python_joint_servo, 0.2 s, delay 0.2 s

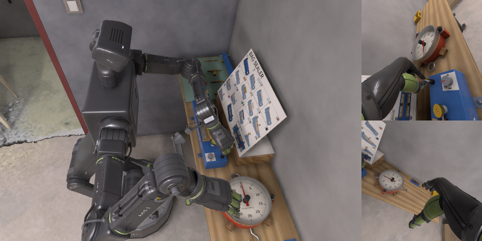R joints -9 99 62 94 97 -105 12, 343 -479 428, 0 0 -100, 100 0 0, 96, tips 15 -12 123, 21 106 124, 4 106 125, -13 107 122, -28 104 102. L joints 77 9 -84 97 45 -63 25, 480 -132 101, 30 5 -95, -45 89 -9, 0, tips 15 -39 125, 16 -56 125, 6 -44 67, -10 -41 60, -21 -41 54. Torso joints 426. Base. Camera 233 -730 1095, 5 62 -79, 100 -5 3
right.servo_j([-0.160, 1.730, 1.086, 1.633, 1.700, -1.834, 0.207])
right.gripper.move(0.096)
right.move_thumb(0.015, -0.012, 0.123)
right.move_index(0.021, 0.106, 0.124)
right.move_middle(0.004, 0.106, 0.125)
right.move_ring(-0.013, 0.107, 0.122)
right.move_little(-0.028, 0.104, 0.102)
left.servo_j([1.346, 0.162, -1.468, 1.696, 0.786, -1.096, 0.435])
left.gripper.move(0.000)
left.move_thumb(0.015, -0.039, 0.125)
left.move_index(0.016, -0.056, 0.125)
left.move_middle(0.006, -0.044, 0.067)
left.move_ring(-0.010, -0.041, 0.060)
left.move_little(-0.021, -0.041, 0.054)
torso.move(0.426)
base.move(0.000, 0.000, 0.000)

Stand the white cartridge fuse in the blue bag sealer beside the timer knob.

left.servo_j([1.338, 0.162, -1.472, 1.693, 0.777, -1.090, 0.436])
left.move_thumb(0.016, -0.046, 0.123)
left.move_index(0.017, -0.050, 0.124)
left.move_ring(-0.010, -0.041, 0.059)
